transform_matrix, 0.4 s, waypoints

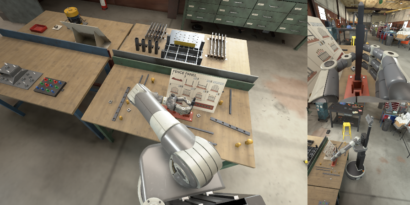R 479 -210 149, -44 -90 -1, -90 44 -1, 14, tips 0 -19 174, 30 18 177, 0 18 177, -30 18 177. Base. Head -10 58. Camera 8 144 1051, 52 -9 -85, -17 -98 0
matrix: -0.012 -0.900 -0.435 0.479 -0.002 0.435 -0.900 -0.210 1.000 -0.010 -0.007 0.149; gripper: 0.014; thumb: 0.000 -0.019 0.174; index: 0.030 0.018 0.177; middle: 0.000 0.018 0.177; ring: -0.030 0.018 0.177
base: 0.000 0.000 0.000
head: -0.176 1.014

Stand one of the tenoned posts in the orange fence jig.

matrix: -0.001 -0.898 -0.440 0.479 0.001 0.440 -0.898 -0.210 1.000 -0.001 0.000 0.150; gripper: 0.019; thumb: 0.000 -0.023 0.175; index: 0.030 0.021 0.177; middle: 0.000 0.021 0.178; ring: -0.030 0.021 0.177
base: 0.000 0.000 0.001
